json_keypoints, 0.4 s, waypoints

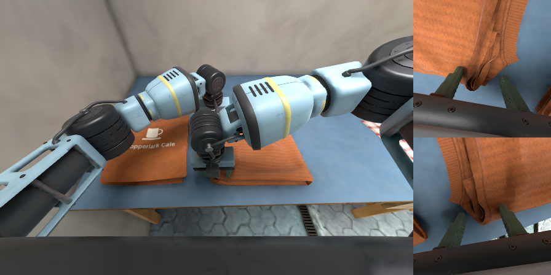R 389 -33 831, -2 -16 -99, -5 -99 16, 60. L 613 -43 831, 6 -15 -99, 5 99 -15, 67. Base. Head 0 52. Camera 206 0 1254, 62 0 -78, 0 -100 0
{"right": {"points": [391.3, -14.1, 949.1, 391.2, 5.9, 824.2, 387.2, -72.9, 837.2]}, "left": {"points": [605.4, -24.9, 949.5, 614.8, -0.1, 824.7, 610.8, -85.6, 837.4]}, "base": [0.0, 0.0, 0.000], "head": [-0.001, 0.902]}

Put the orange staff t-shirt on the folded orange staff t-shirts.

{"right": {"points": [391.0, -14.3, 943.1, 391.2, 5.9, 818.3, 387.2, -72.9, 831.1]}, "left": {"points": [604.9, -24.8, 943.5, 614.7, -0.1, 818.7, 610.8, -85.6, 831.5]}, "base": [0.0, -0.1, 0.000], "head": [-0.003, 0.900]}
